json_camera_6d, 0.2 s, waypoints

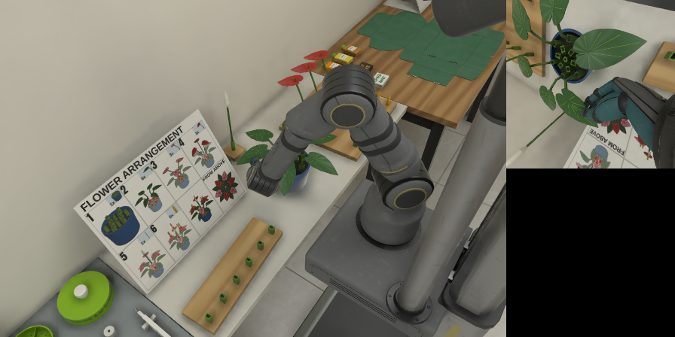R 3 -22 1136, -35 -60 72, 31 66 69, 0, tips 13 34 104, 18 44 105, 4 44 103. Base. Camera 980, -7 -67 -74
{"arm": {"position": [0.003, -0.022, 1.136], "rotation": [0.887, -0.461, 0.042, 0.307, 0.655, 0.690], "gripper": 0.000, "thumb": [0.013, 0.034, 0.104], "index": [0.018, 0.044, 0.105], "middle": [0.004, 0.044, 0.103]}, "base": [0.000, 0.000, 0.000]}

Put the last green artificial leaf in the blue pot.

{"arm": {"position": [0.006, -0.007, 1.152], "rotation": [0.883, -0.469, 0.039, 0.313, 0.647, 0.695], "gripper": 0.000, "thumb": [0.013, 0.041, 0.102], "index": [0.018, 0.039, 0.103], "middle": [0.004, 0.041, 0.102]}, "base": [0.001, 0.000, 0.000]}
